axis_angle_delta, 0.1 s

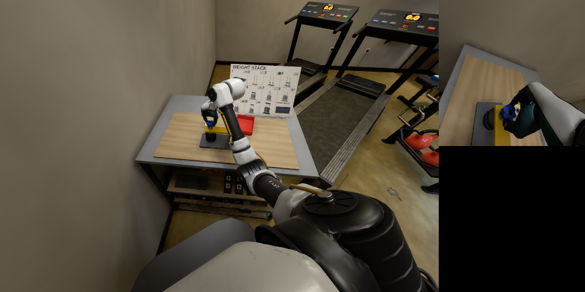R 565 -260 1038, 0 0 -100, 90 44 0, 15, tips 15 26 124, 15 67 125, 6 45 62, -10 42 56, -22 42 51. Base. Head -28 49. Camera 64 -41 1506, 57 -31 -76, -47 -88 0

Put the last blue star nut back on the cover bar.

position: 0.1 -0.1 -0.2; rotation: 0.14 0.20 -0.97 0.5; gripper: 0.0; thumb: 0.1 1.4 -0.3; index: 0.2 -1.4 -0.3; middle: 0.0 0.0 0.0; ring: -0.1 0.0 0.1; little: 0.0 0.0 0.0
base: 0.0 0.0 0.0
